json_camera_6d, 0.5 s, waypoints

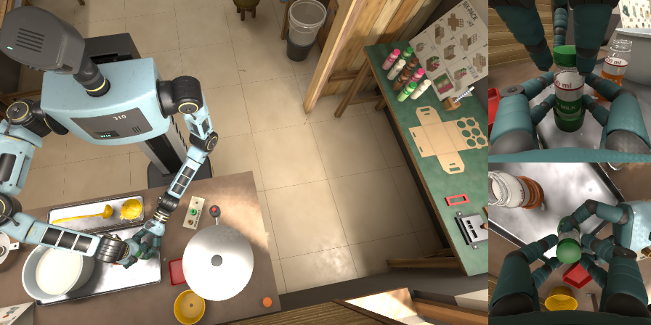R -413 343 1008, -1 35 94, 61 -74 28, 29, tips 18 -22 131, 19 23 131, -19 23 131, -19 -23 131. L -412 358 1060, -44 87 -21, -90 -42 15, 32, tips 19 24 130, 19 -25 131, -19 -25 131, -19 24 130. Base. Camera 1192, 0 -36 -93
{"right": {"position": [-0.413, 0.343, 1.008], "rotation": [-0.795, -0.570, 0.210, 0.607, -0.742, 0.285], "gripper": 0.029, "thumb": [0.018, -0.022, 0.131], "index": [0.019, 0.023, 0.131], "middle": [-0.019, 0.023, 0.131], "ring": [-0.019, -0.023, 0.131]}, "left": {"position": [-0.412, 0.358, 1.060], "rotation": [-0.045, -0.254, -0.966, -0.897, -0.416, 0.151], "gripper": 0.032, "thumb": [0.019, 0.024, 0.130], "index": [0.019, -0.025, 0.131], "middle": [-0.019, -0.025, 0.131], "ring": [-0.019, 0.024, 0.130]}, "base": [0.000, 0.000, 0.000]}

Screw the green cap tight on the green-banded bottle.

{"right": {"position": [-0.413, 0.343, 1.008], "rotation": [-0.793, 0.566, -0.225, -0.609, -0.743, 0.277], "gripper": 0.029, "thumb": [0.018, -0.022, 0.131], "index": [0.019, 0.023, 0.131], "middle": [-0.019, 0.022, 0.131], "ring": [-0.019, -0.024, 0.131]}, "left": {"position": [-0.412, 0.358, 1.060], "rotation": [-0.050, -0.255, -0.966, -0.894, -0.420, 0.158], "gripper": 0.017, "thumb": [0.019, 0.008, 0.125], "index": [0.019, 0.001, 0.121], "middle": [-0.019, 0.000, 0.121], "ring": [-0.019, -0.001, 0.121]}, "base": [0.000, 0.000, 0.000]}
